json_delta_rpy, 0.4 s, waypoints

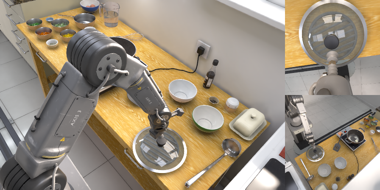R 519 -2 115, 24 0 -97, 7 -100 1, 40. Base. Camera 65 -330 896, 50 50 -71, 76 -64 8

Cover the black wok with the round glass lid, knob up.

{"arm": {"position": {"x": 8.1, "y": 2.8, "z": -31.7}, "rotation": {"roll": -0.5, "pitch": 0.1, "yaw": 0.5}}}
